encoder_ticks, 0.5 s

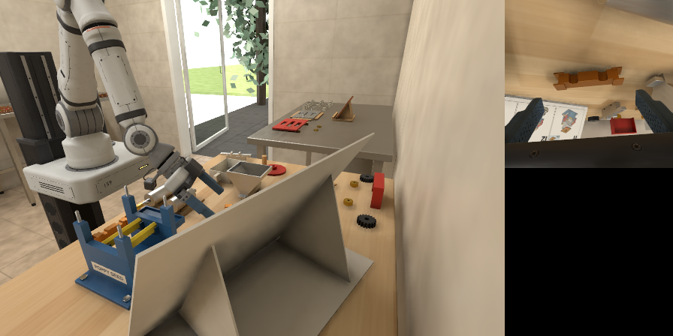R joints 18 31 126 118 29 30, 603 -69 908, 66 25 -71, -35 94 0, 110. Torso joints 498. Base. Camera 935 -554 1245, -39 83 -39, 91 41 -2
2248,2396,3486,3386,2383,2387,110,498,0,0,2048

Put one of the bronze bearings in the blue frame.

2229,2471,3447,3446,2394,2331,110,498,0,0,2048
